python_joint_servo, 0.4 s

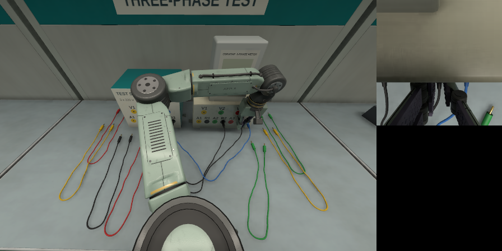R joints -23 107 82 109 -98 -91 -85, 655 -253 66, 19 0 -98, -2 -100 0, 11. Torso joints 597. Base. Head 0 46. Camera 235 0 488, 70 0 -72, 0 -100 0
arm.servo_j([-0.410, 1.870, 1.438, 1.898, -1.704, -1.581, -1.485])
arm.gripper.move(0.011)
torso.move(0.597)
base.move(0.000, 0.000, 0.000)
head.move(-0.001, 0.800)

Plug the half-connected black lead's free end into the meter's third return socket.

arm.servo_j([-0.410, 1.868, 1.441, 1.892, -1.682, -1.575, -1.482])
arm.gripper.move(0.000)
